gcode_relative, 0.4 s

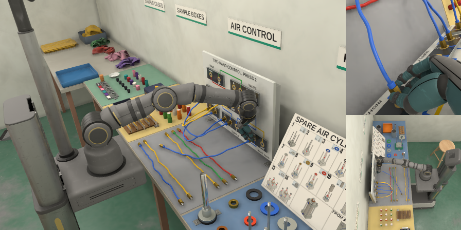R 641 -116 91, 30 -32 -90, -2 94 -34, 6, tips 16 32 103, 21 52 105, 3 50 104. Base. Camera -82 -1073 881, 33 81 -48, 89 -44 -12

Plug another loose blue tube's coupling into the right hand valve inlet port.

G91 G1 X0.0 Y0.0 Z0.0 A0.0 B0.0 C0.0 S0.0
M100 (thumb) -1.5 0.7 0.1
M100 (index) 0.5 0.5 1.3
